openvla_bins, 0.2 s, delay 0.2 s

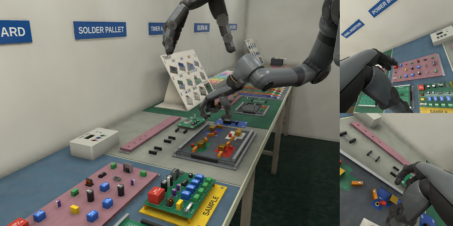R 167 20 1034, 1 96 29, -88 -14 46, 30, tips 17 16 109, 27 80 115, 6 44 75, -13 41 67. L 60 -131 552, 1 96 30, 100 0 -2, 96, tips 17 13 122, 29 -106 123, 6 -107 125, -18 -107 121. Base. Camera 401, -1 -96 -30

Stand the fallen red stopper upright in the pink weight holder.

128 129 129 128 126 127 38 128 126 127 128 125 128 128 128 128 128 128 128 128 128 128 128 128 128 255 128 128 128 128 128 128 128 128 128 128 128 128 128 128 128
